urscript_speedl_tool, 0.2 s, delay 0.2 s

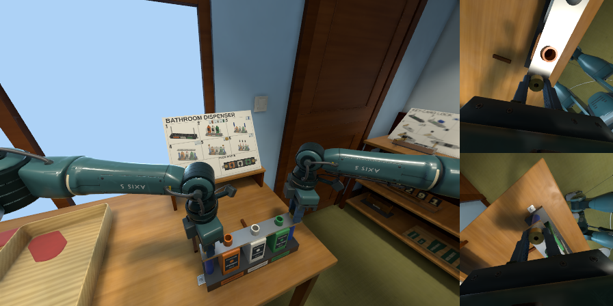R 206 396 346, 0 100 0, -2 0 -100, 29. L -58 396 244, 1 100 0, 49 -1 -87, 27. Base. Camera 547, 0 46 89, 100 0 0

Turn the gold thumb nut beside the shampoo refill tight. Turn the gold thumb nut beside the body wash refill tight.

speedl(in_tool([0.000, -0.003, 0.000, 0.00, 0.00, -0.06]), a=5) # right
rq_move(157) # right
speedl(in_tool([0.000, 0.000, 0.000, 0.00, 0.00, -0.08]), a=5) # left
rq_move(156) # left
set_base([0.000, 0.000, 0.00])
